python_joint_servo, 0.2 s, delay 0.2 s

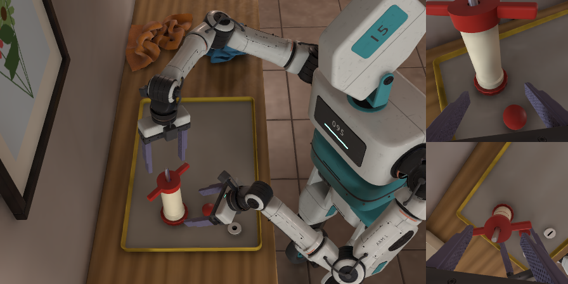R joints 119 33 -106 75 -70 90 128, 560 -206 260, 12 4 -99, -99 -2 -12, 89. L joints 39 4 -53 99 -152 70 13, 508 -145 68, 46 -59 -66, -77 -64 3, 103. Torso joints 375. Base. Camera 825 652 1410, -28 -57 -77, -88 48 -4
right.servo_j([2.070, 0.573, -1.850, 1.306, -1.215, 1.568, 2.238])
right.gripper.move(0.089)
left.servo_j([0.680, 0.064, -0.917, 1.726, -2.661, 1.217, 0.224])
left.gripper.move(0.103)
torso.move(0.375)
base.move(0.000, 0.000, 0.000)

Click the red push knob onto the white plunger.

right.servo_j([2.096, 0.795, -1.770, 1.545, -1.325, 1.498, 1.503])
left.servo_j([0.867, -0.021, -1.036, 1.744, -2.609, 1.604, 0.524])
left.gripper.move(0.064)
